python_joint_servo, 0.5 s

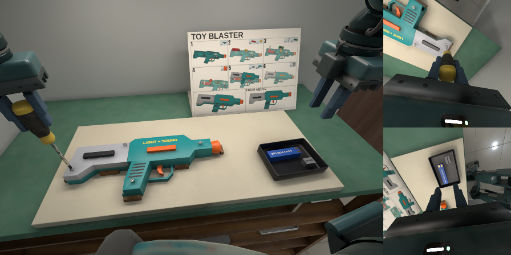R joints 97 88 -70 120 -76 112 -43, 317 -394 221, 0 0 -100, -98 20 0, 30. L joints 104 40 -85 97 102 -102 -117, 460 173 224, 0 0 -100, -7 100 0, 29. Torso joints 346. Base. Head -19 43. Camera 108 -27 459, 69 -24 -68, -33 -95 0
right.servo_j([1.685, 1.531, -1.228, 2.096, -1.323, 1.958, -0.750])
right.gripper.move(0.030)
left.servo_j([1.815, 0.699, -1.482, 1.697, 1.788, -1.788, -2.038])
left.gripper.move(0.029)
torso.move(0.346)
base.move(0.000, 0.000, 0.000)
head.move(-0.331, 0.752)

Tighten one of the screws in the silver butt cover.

right.servo_j([1.684, 1.532, -1.229, 2.098, -1.324, 1.956, -0.751])
left.servo_j([1.885, 0.700, -1.576, 1.694, 1.833, -1.739, -0.878])
left.gripper.move(0.000)
